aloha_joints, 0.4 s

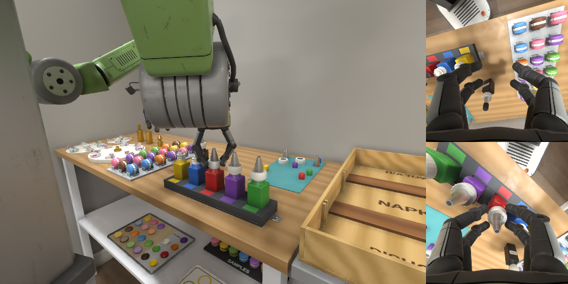R joints -14 -52 75 85 129 136 35, 340 -130 972, 0 1 -100, -30 95 1, 29, tips 18 -23 146, 18 22 146, -18 23 147, -18 -22 147. L joints -16 -27 80 64 110 159 0, 435 100 1044, 0 0 -100, 58 81 0, 52, tips 19 34 146, 18 -34 146, -18 -34 146, -18 34 146. Torso joints 828. Base. Camera -197 -318 1170, 91 32 -25, 32 -95 -4
[-0.271, -0.477, 1.401, 1.111, 1.917, 2.782, -0.003, 0.41, 0.019, 0.034, 0.146, 0.018, -0.034, 0.146, -0.018, -0.034, 0.146, -0.018, 0.034, 0.146, -0.250, -0.908, 1.301, 1.475, 2.251, 2.380, 0.619, 0.23, 0.018, -0.023, 0.146, 0.018, 0.022, 0.146, -0.018, 0.023, 0.147, -0.018, -0.022, 0.147, 0.828, 0.000, 0.000, 0.000]

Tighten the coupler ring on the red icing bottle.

[-0.271, -0.477, 1.401, 1.112, 1.917, 2.782, -0.003, 0.42, 0.019, 0.035, 0.146, 0.018, -0.034, 0.147, -0.018, -0.035, 0.147, -0.018, 0.035, 0.146, -0.249, -0.902, 1.295, 1.475, 2.251, 2.382, 0.635, 0.16, 0.018, -0.019, 0.147, 0.018, 0.017, 0.146, -0.018, 0.016, 0.147, -0.018, -0.016, 0.147, 0.828, 0.000, 0.000, 0.000]
